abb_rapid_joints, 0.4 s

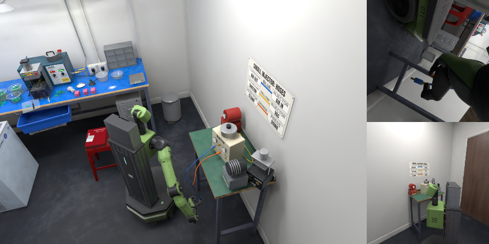R joints -52 41 49 85 -61, 79 -462 339, 96 -16 -24, 15 99 -9, 15, tips 17 26 106, 17 68 108, 7 44 74, -10 40 66. Torso joints 295. Base. Camera -827 -1073 2131, 61 46 -65, 55 -83 -7
MoveAbsJ [-52.3,41.4,48.9,85.5,-60.8], vmax, fine, tool0;
g_MoveTo 14.6;
Set_thumb [17.3,26.4,106.1];
Set_index [17.0,68.1,108.2];
Set_middle [6.6,43.9,74.5];
Set_ring [-10.3,39.8,65.5];
Set_torso [295.2];
Set_base [0.0,0.0,0.0];

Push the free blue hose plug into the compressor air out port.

MoveAbsJ [-52.8,41.9,50.3,83.8,-60.7], vmax, fine, tool0;
Set_thumb [17.4,26.4,106.0];
Set_index [16.8,68.6,107.9];
Set_middle [6.6,43.9,74.6];
Set_ring [-10.3,39.8,65.6];
